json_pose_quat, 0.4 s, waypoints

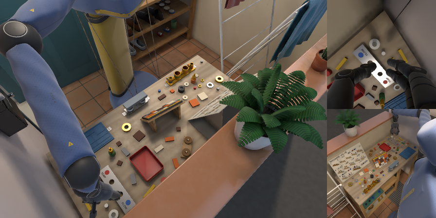R 445 -1054 120, -5 1 -100, -93 -36 4, 26, tips 0 -25 177, 15 24 178, -15 23 178. Base. Camera 722 -1112 1009, -19 51 -84, 93 36 1
{"arm": {"position": [0.445, -1.054, 0.120], "rotation": [0.008, 0.824, -0.567, -0.023], "gripper": 0.026, "thumb": [0.000, -0.025, 0.177], "index": [0.015, 0.024, 0.178], "middle": [-0.015, 0.023, 0.178]}, "base": [0.000, 0.000, 0.000]}

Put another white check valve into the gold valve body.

{"arm": {"position": [0.445, -1.070, 0.052], "rotation": [0.017, 0.836, -0.549, -0.014]}}
